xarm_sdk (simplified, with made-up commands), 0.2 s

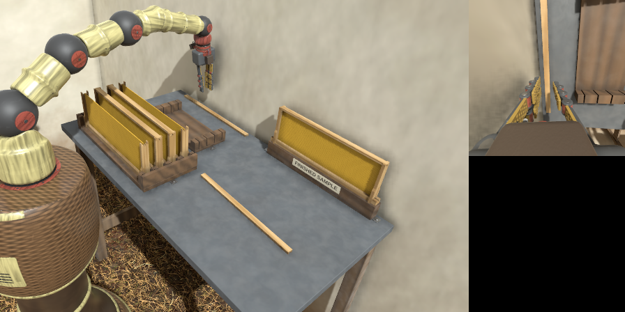R 826 -340 129, 9 -7 -99, -79 60 -11, 28. Base. Camera -753 -717 895, 81 11 -58, 19 -98 8
arm.set_servo_cartesian([825.8, -340.3, 129.0, -173.4, 0.1, -127.0])
arm.set_gripper_position(181)
base.move(0.0, 0.0, 0.0)

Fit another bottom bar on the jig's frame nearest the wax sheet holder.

arm.set_servo_cartesian([806.0, -372.5, 87.8, -173.4, 0.1, -127.0])
